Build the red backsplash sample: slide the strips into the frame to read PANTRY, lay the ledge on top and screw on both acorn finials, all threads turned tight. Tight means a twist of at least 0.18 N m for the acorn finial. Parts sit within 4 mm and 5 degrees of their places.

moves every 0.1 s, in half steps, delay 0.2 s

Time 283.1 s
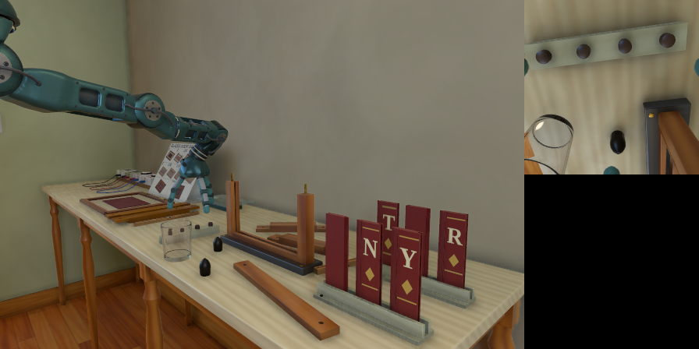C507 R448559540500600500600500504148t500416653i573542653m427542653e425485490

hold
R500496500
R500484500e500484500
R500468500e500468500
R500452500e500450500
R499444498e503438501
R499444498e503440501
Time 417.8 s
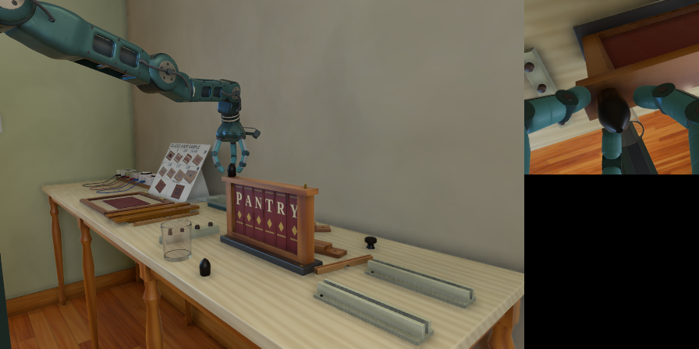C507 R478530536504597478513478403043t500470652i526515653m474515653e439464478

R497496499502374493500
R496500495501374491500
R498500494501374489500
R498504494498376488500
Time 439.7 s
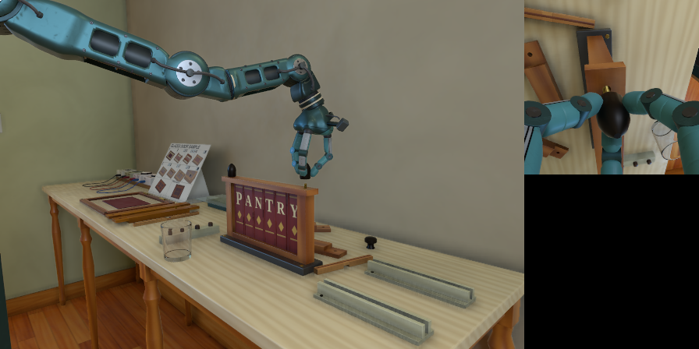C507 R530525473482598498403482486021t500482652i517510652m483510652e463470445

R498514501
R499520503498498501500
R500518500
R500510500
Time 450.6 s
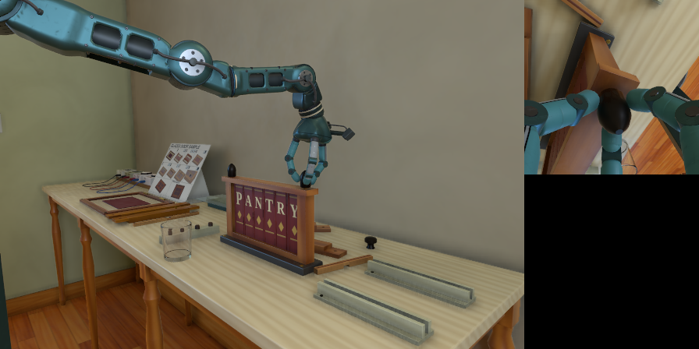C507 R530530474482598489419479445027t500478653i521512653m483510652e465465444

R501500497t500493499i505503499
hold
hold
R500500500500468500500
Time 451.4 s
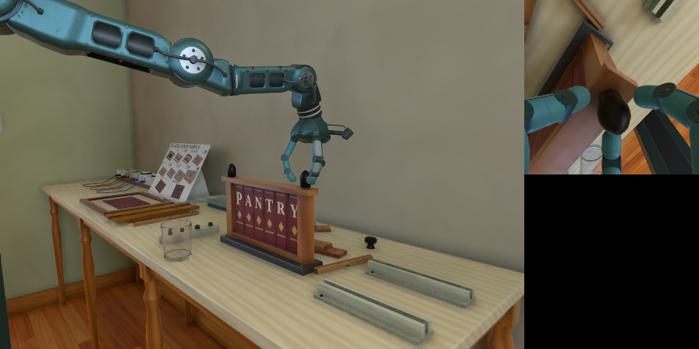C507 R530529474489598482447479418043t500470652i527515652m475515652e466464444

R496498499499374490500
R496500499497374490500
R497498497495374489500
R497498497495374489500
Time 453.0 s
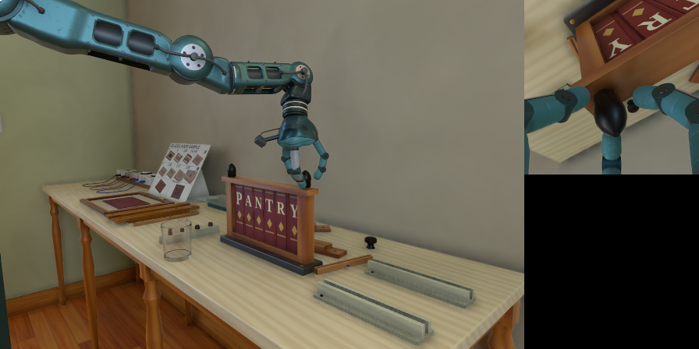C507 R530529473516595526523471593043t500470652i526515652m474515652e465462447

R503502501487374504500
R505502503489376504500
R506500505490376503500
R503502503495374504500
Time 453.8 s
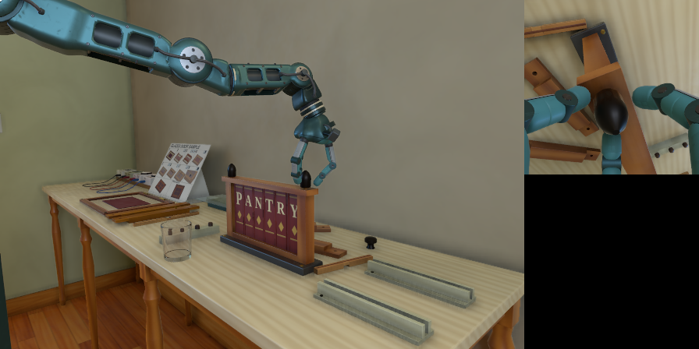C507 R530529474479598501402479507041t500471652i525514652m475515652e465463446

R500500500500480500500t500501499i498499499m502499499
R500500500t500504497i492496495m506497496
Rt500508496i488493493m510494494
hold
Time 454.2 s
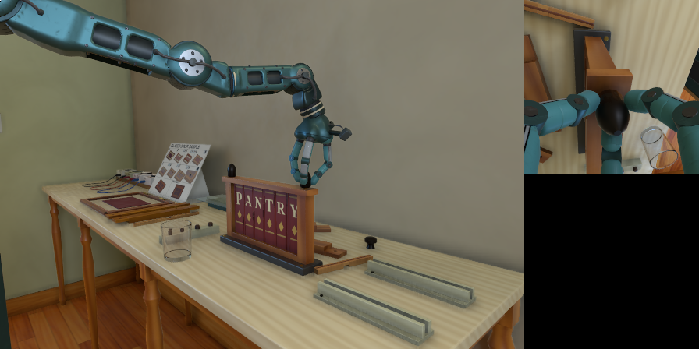C507 R530530474480598494405479476025t500479652i519511653m482510652e465465445

R500498500502506499500m509495496
R500498500502532499500t500509496i487492494m510494495
R499498498502564499500t500510496i486491493m512493494
R499498498502596499500t500507497i490494495m508495496
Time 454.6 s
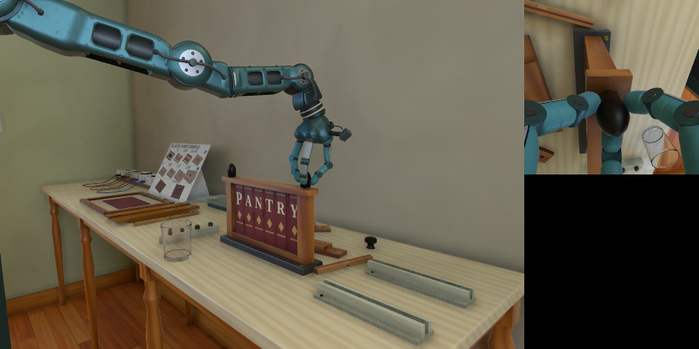C507 R530530474480598496404479479023t500480651i518510652m484509651e465465445

R497498497503616497500t500509496i488493494m510494495
R497498497505624496500t500510495i486492492m512493494
R495498497507626496500t500512495i485491492m513492493
R495498497509626495500i485491492
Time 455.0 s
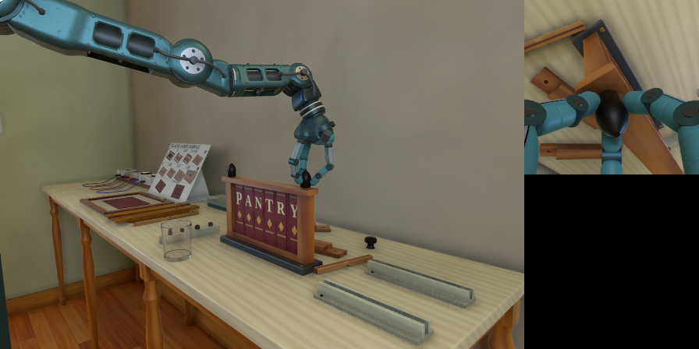C507 R530530474483598511413480545022t500480651i517510651m484509651e465464447

R493498498511626495500
R493498498514626498500
R492498500515626500500
R492498500515624502500
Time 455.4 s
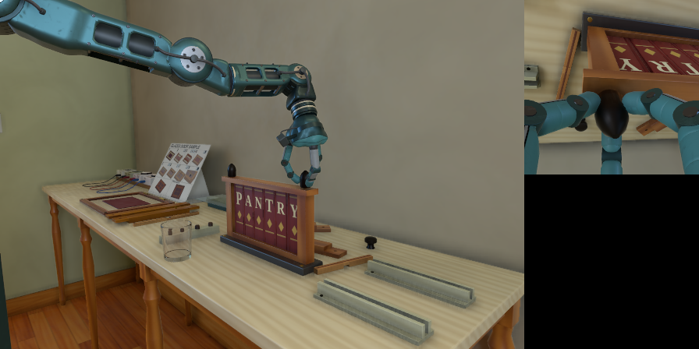C507 R530530473504597525479477595022t500480651i517510651m484509651e465463447

R492500502517624501500
R495500504518624503500i486491492m515491491
R495498504518624505500
R495498506517626507500
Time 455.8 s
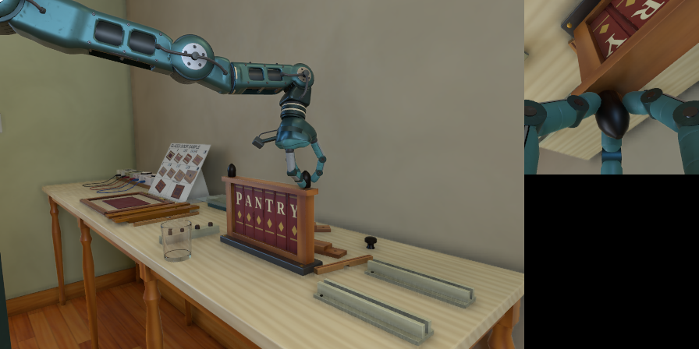C507 R530530473526594521559467573022t500481651i517510651m483510652e465462447

R498498507517626507500
R500498506517624507500
R500498506515624508500i484490491
R502498506514626510500
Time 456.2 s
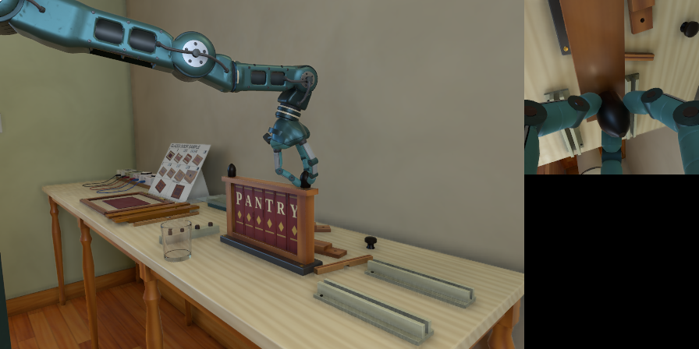C507 R529530473533594504594467497022t500481651i518510652m483510651e466461445

R502498508512626511500
R504498507509626510500t500510495i483490490m513492492
R504498505507626508500
R506498505507626508500
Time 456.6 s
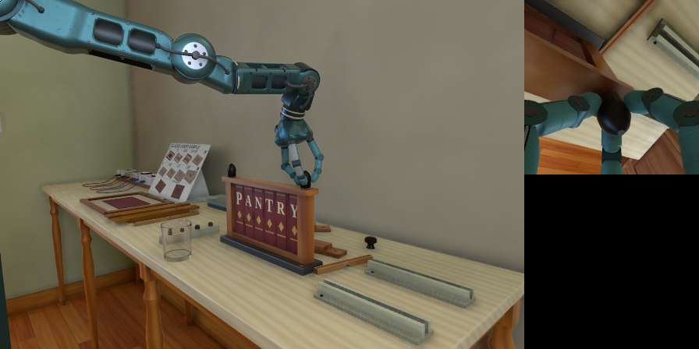C507 R529530473520597486558476422022t500481651i518510652m484509651e467462443

R506498505504628507500
R505498503502628506500
R505498503501624504500i484490491m513493494
R504498501501608502500
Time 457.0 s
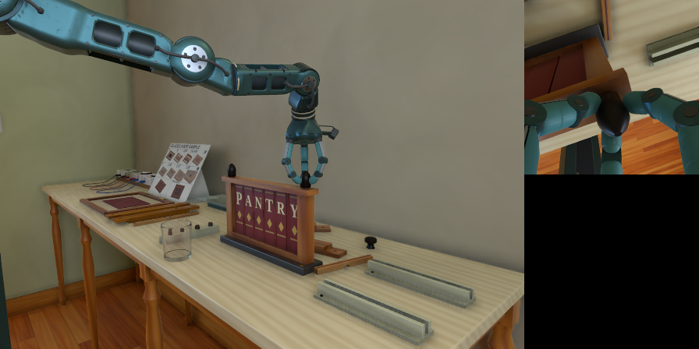C507 R530530473497598480477480405022t500481651i517510652m484509650e467463443

R503498501500588500500
R503498501499552498500
hold
hold
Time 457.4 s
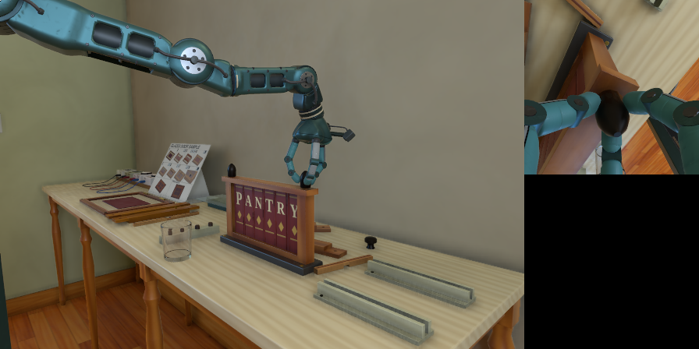C507 R530530474482598488421478442022t500480651i517510651m484509651e466464444

R501498502499500498500
hold
hold
Rt500508496i488492494m510494495
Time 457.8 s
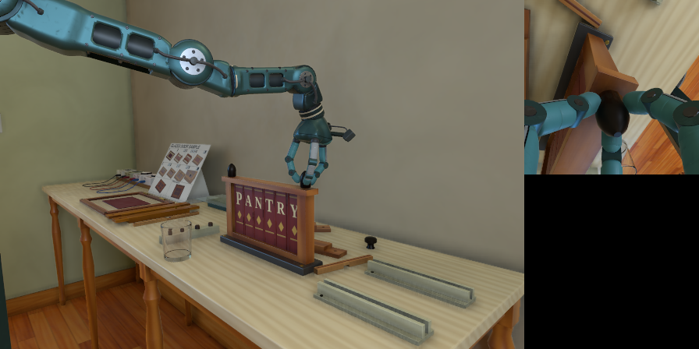C507 R530530474482598489419478445023t500480651i518510652m484509651e466465444

Rt500503499i496497499m503498499
Rt500499500i501500500m499500500
R501498502t500499500m499501500
Rt500498500i501501500m498501500
R500500500497500499500t500498500i501501500m498501500
Rt500494500i504502499m494503500
Rt500494500i506504499m493504500
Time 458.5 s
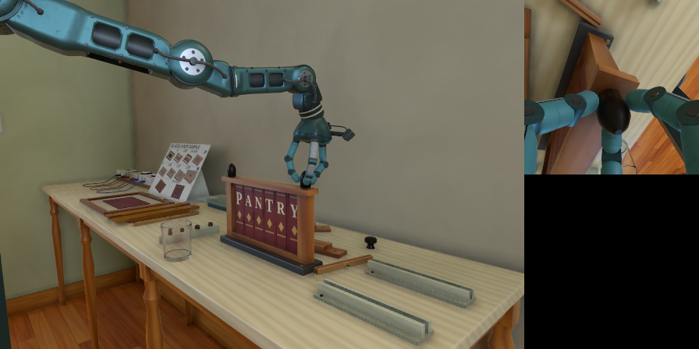C507 R530530474482598489419479445027t500478652i520512652m482510651e465465444

Rt500495501i505503500m494503501
Rt500497501m496502501
hold
Rt500499500
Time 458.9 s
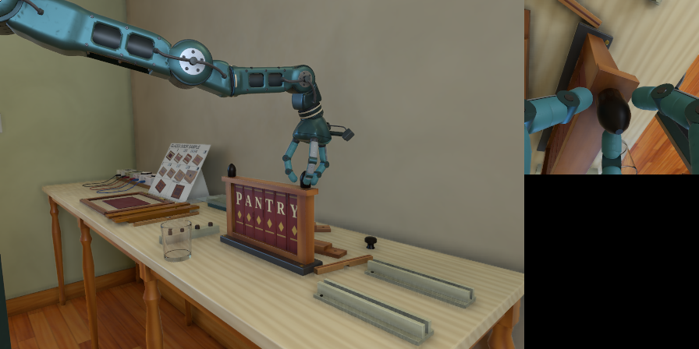C507 R530530474482598488419478445041t500472652i525515652m476514652e465465445

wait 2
R500500500502462499500
R498500501501422497500t500503500i498499500m502499500
R498500501501402496500t500508500i494496500m507496500
R496500501501408496500t500512500i490494500m510494500
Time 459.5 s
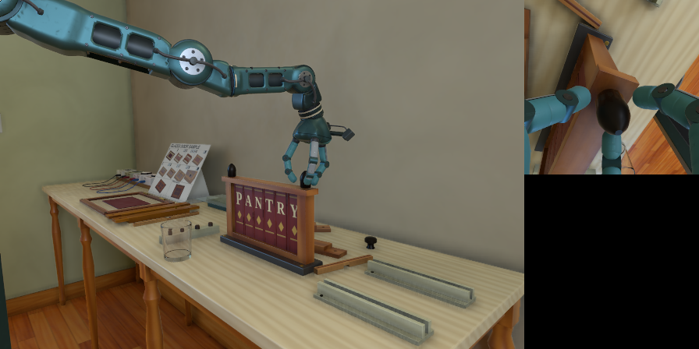C507 R530530474483598486424479439043t500470652i526515652m475515652e465465444

R499498503501440497500t500511500i490494500m510494500
Rt500505500i496498500m504497500
R500500500500496500500t500501499
Rt500506497i491495496m508496496
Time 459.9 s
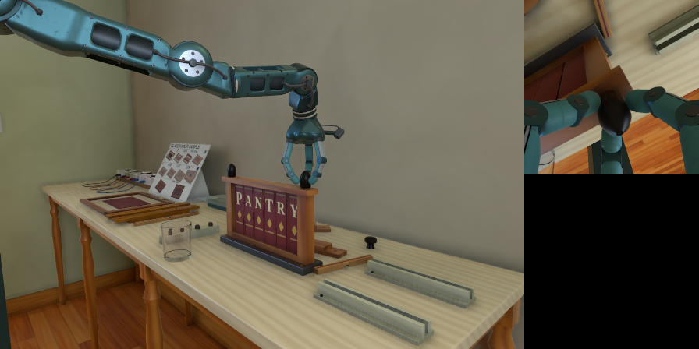C507 R530530474496598481471481406024t500481653i519511653m483510653e466465443

Rt500512494i485491492m514492492
Rt500517492i479488488m520488488
Rt500520490i475486484m524486484
R500498500500506500500t500517492i478487487m521488487
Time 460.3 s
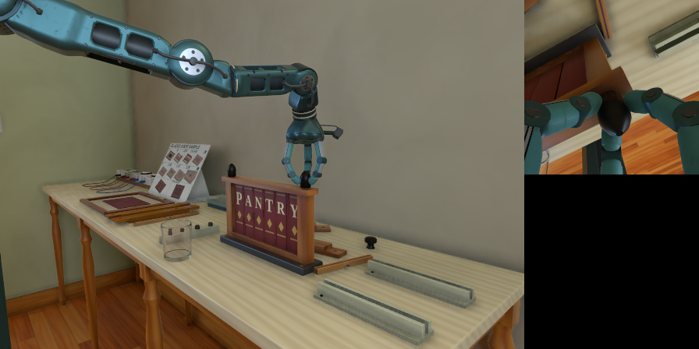C507 R530530474497598481473480406021t500482652i518510652m484509652e466465443

R502498499499538503500t500513493i482489489m517490490
R502498499499574504500
R503498497499594504500
R501498497501592502500t500515493i480489489m518490489
R501498497500560500500t500517492i478487487m521488487
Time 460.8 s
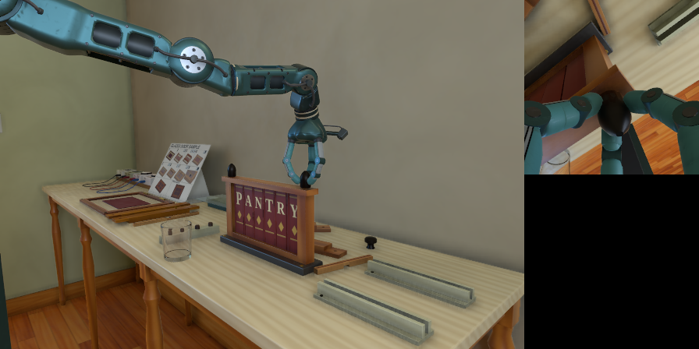C507 R530530474490598482450479416021t500482652i518510652m484509652e466464444

R500498500t500519490i476486485m523487485
Rt500517492i478487487m521488487
R498498501500500500500t500513494i482489490m517490490
hold
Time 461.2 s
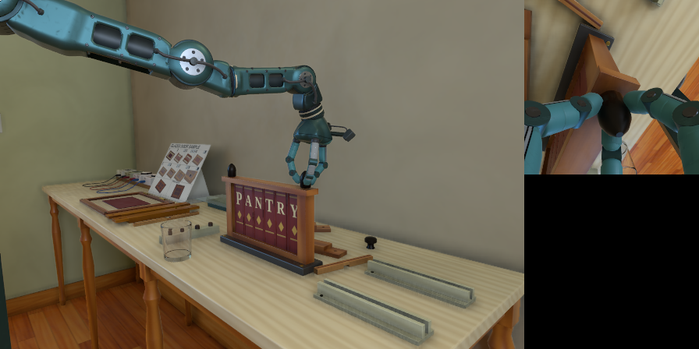C507 R530530474483598488419479445021t500483652i518510652m484509652e466465444

hold
hold
hold
R497496499
hold
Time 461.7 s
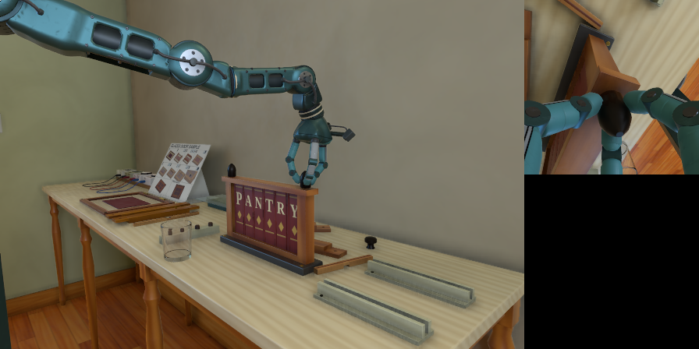C507 R530530474483598488419479445021t500482652i518510652m484509652e465465444

hold
Rt500515493i481488489m518490489
hold
hold
Rt500507497i490494495m510495495
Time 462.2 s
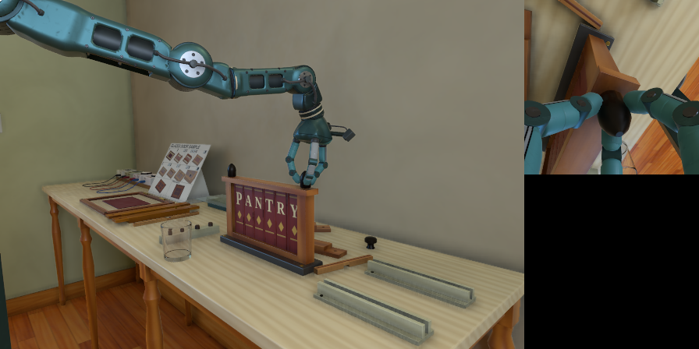C507 R530530474483598488419479445021t500482652i518510652m484509652e465466444

Rt500499500i499500500m501500500
Ri501500500m499500500
Rt500499500i501501500m499501500
Rt500499499i501501499m498501499
R498498501t500498499i502501499m498501499
Rt500491500i507504500m492504500
Rt500490500
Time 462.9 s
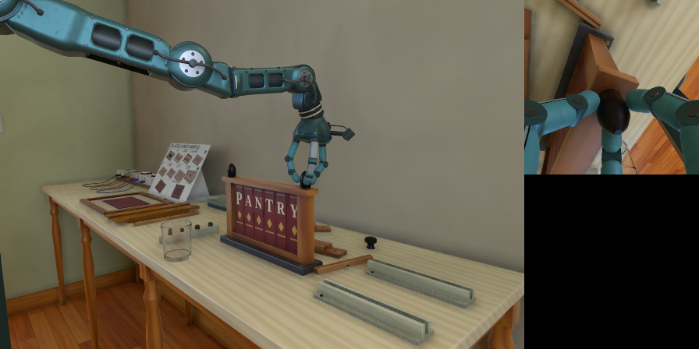C507 R530530474483598488419479445027t500479652i520512652m482510652e465466444

Rt500493500i504502500
Rt500498500m497502500
hold
hold
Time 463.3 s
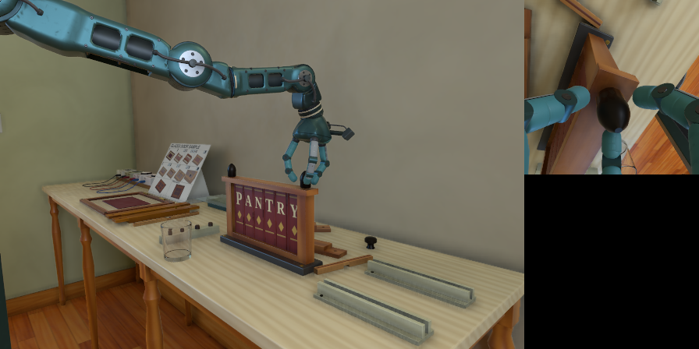C507 R530530474483598488419479445043t500469652i526515652m475514652e465466444

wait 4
R502502499
hold
hold
hold
R498498501500468500500
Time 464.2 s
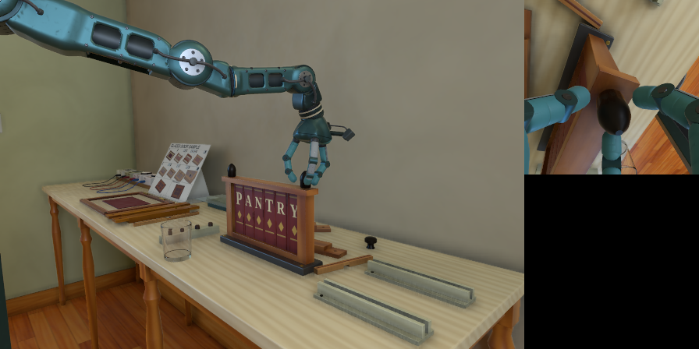C507 R530530474483598488419479445043t500470652i526515652m474515652e465465444

R498500501499434498500
R498498501499402496500
R496498499501386496500
R496498499500376494500
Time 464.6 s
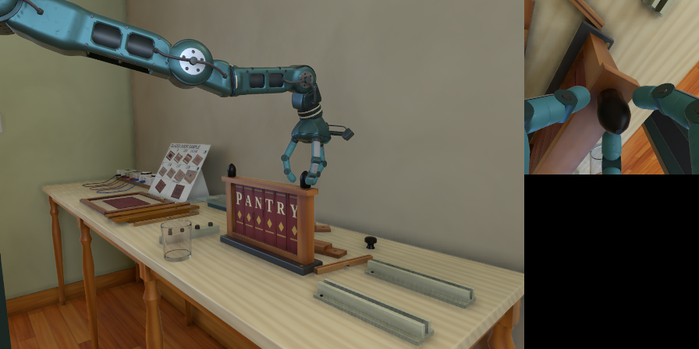C507 R530530474486598485433479429043t500470652i526515652m474515652e466465444

R496500499499374490500
R496498499496372489500
R495500497495374489500
R495498497495376489500
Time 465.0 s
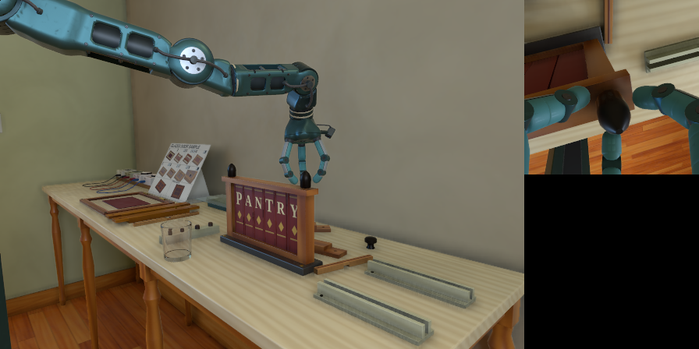C507 R530530474507598480507480402043t500470652i526515652m474515652e466465443

R495500497493376490500
R497500497488374489500
R499498496486374490500
R497500497487376492500
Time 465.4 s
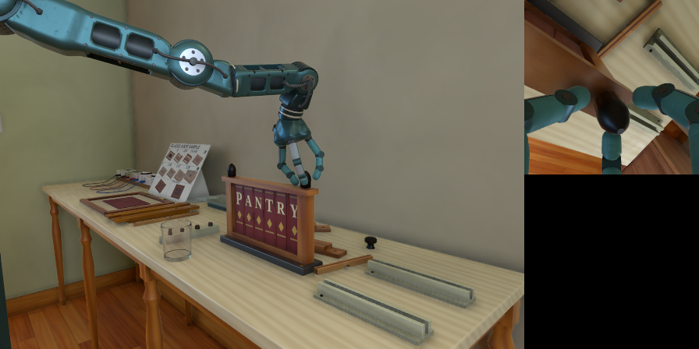C507 R529530474528596492578473444043t500470652i526515652m474515652e466465443

R499498496485376492500
R499500498483374493500
R501498497484376495500
R502500499484374497500
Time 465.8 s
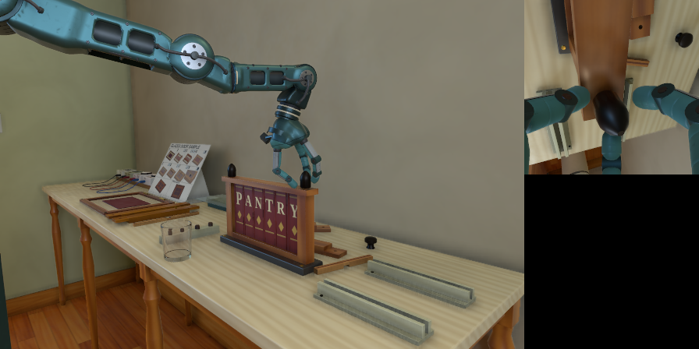C507 R529529473533594512590465527043t500470652i526515652m474515652e466462445

R502500499482374497500
R503500501483374499500
R503500501484376501500
R504498501486376502500
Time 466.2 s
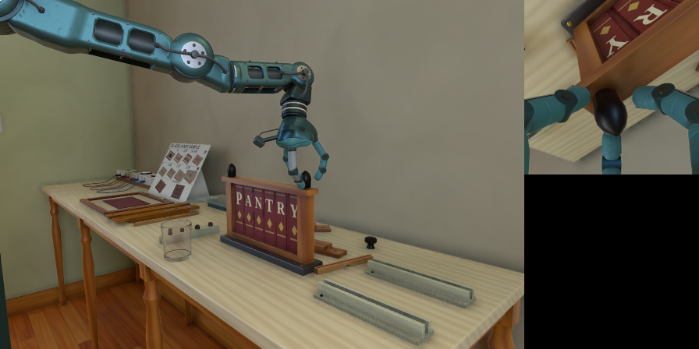C507 R530529473518595526533470590043t500470652i526515652m474515652e465462447

R504502501486374502500
R505502503489374504500
R503502503491374505500
R503502503493376504500
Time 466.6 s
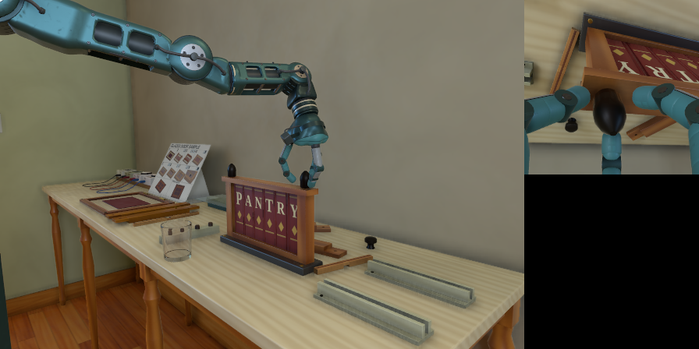C507 R530529473495598521451479584043t500470652i526515652m474515652e465462447

R503502503495378504500t500502500i498499500m502499500
R503500503498392501500t500508500i494496500m507496500
R503500501500412500500t500511500i490494500m510494500
R502502499500448500500t500511500i490494500m510494500
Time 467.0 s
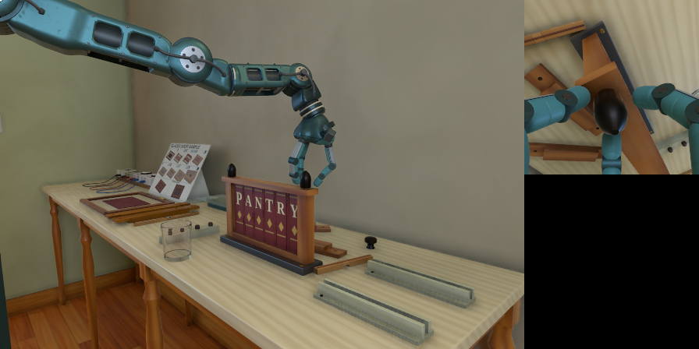C507 R530530474479598504404479516043t500470652i525515652m474515652e465463447

R502500499500480500500t500502499i497498499m503498499
Rt500507496i491495494m508495495
Rt500514492i482490488m517490489
R500498500500506500500t500512494i485491491m513492492
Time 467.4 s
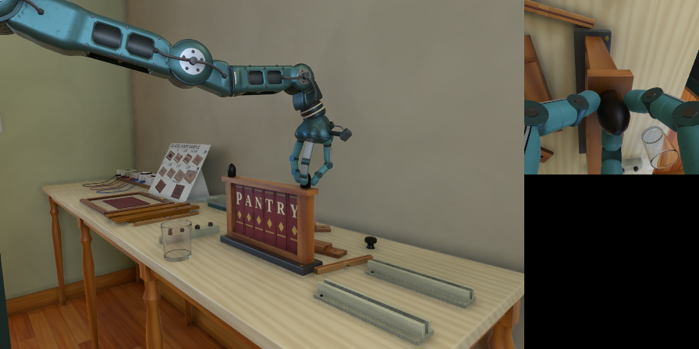C507 R530530474480598495405479476025t500479653i518511653m483510653e465464445

R500498500500532500500t500509496i487493494m511494494
R499496498502564499500i489493494
R497496497503596497500t500508497i489494495m509495495
R497498497503616497500t500508497i490494495
